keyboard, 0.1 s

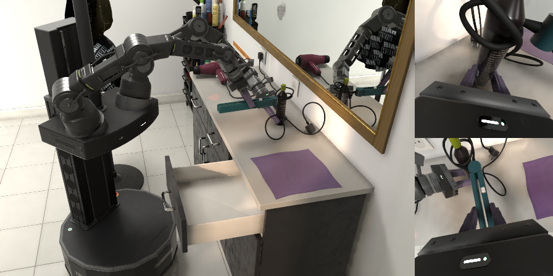R 181 744 1516, 45 88 14, 30 0 -95, 33. L 338 866 1592, 52 53 -67, -79 0 -61, 38. Camera 1692, 0 52 85, 100 0 0

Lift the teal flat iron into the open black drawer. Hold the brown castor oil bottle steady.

R> r18 l1 x10 L> x38
